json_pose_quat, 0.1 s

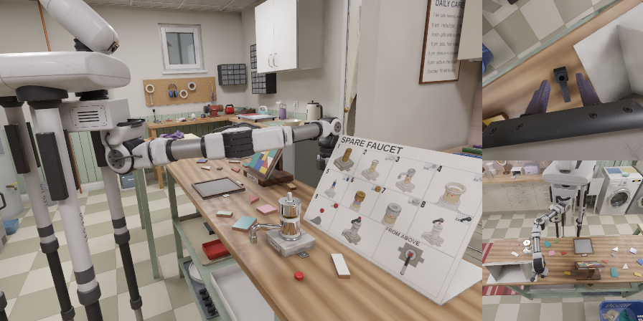R 914 -3 57, 0 -10 -100, 2 -99 10, 46. Base. Camera 497 -896 439, 11 96 -26, 99 -13 -6
{"arm": {"position": [0.914, -0.003, 0.057], "rotation": [0.049, 0.999, 0.011, 0.000], "gripper": 0.046}, "base": [0.000, 0.000, 0.000]}

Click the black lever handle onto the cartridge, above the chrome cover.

{"arm": {"position": [0.913, -0.003, 0.046]}}
